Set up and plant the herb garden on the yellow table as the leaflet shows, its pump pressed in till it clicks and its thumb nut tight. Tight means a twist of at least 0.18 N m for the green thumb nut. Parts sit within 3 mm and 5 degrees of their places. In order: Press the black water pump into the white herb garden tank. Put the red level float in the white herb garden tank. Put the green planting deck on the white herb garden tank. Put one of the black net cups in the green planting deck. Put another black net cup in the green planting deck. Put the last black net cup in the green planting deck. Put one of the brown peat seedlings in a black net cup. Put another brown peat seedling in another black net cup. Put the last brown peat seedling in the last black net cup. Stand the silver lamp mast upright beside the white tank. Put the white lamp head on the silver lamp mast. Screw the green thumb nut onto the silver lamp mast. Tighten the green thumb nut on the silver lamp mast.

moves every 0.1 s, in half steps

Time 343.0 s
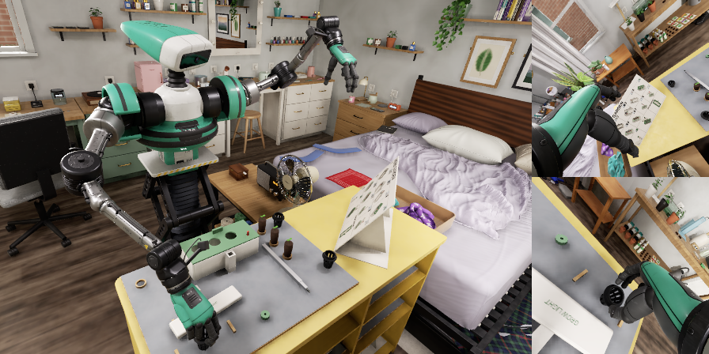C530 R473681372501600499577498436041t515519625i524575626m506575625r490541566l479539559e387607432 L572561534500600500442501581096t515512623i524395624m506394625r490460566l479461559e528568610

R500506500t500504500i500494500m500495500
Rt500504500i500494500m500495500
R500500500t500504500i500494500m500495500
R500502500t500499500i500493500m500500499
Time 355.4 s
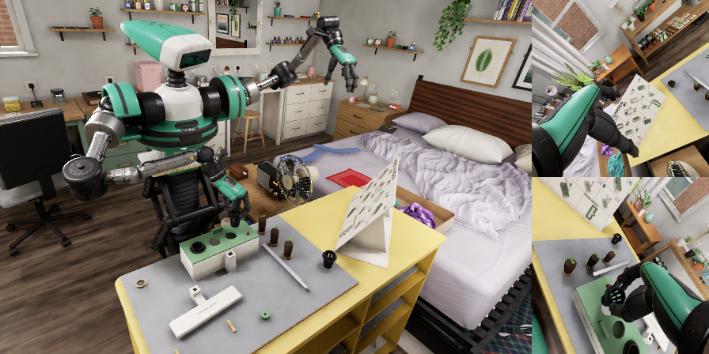C530 R485655462501600499593498464032t516522624i524568625m506571626r490542556l478542551e384612434 L572561534500600500442501581096t515512623i524395624m506394625r490460566l479461559e528568610

R422514432502510500500e400484502
R440524448500508500500
R460530464500506502500
R482520482
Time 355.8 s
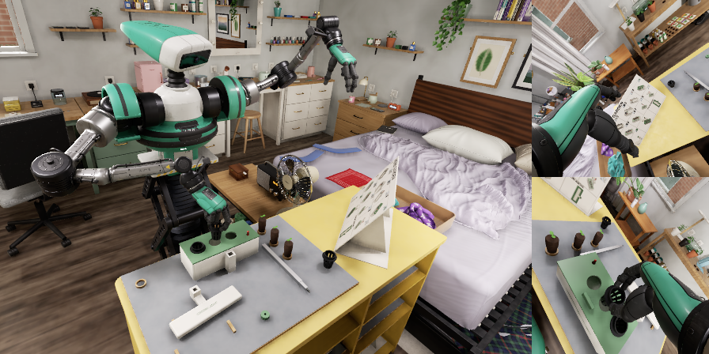C530 R472659451502600499591498459032t516522624i524568625m506571626r490543556l478542551e367610435 L571561534501600500442501581096t515512623i524395624m506394625r490460566l479461559e528568610

R494508494
hold
hold
hold
hold
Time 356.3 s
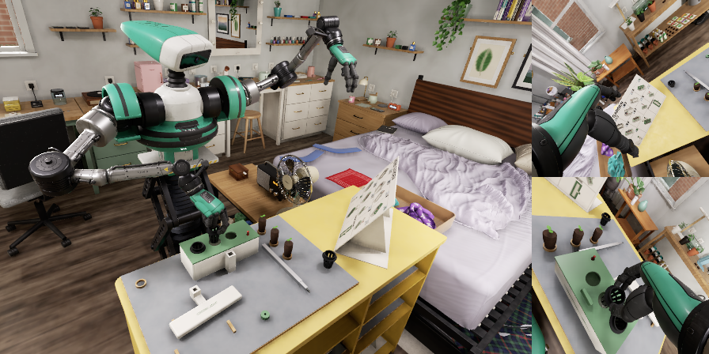C530 R471661449501600499591499458032t516522624i524568625m506571626r490543556l478542551e366610435 L572561534501600500442501581096t515512623i524395624m506394625r490460566l479461559e528568610

R502498500
hold
hold
hold
R500516500
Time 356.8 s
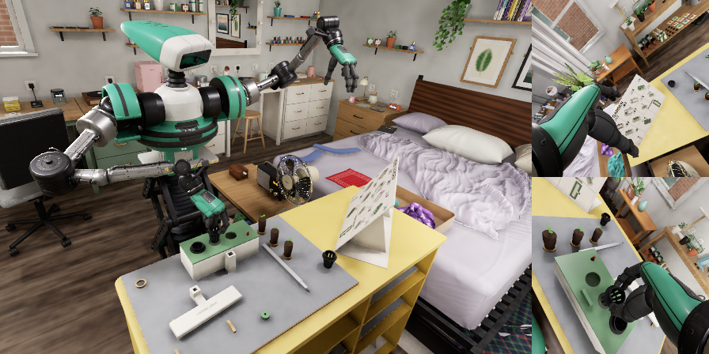C530 R471661449501600499591499458032t516522624i524568625m506571626r490543556l478542551e366610435 L572561534500600500442501581096t515512623i524395624m506394625r490460566l479461559e528568610

R500534500498500498500
R500544500
R500544500
R500536500
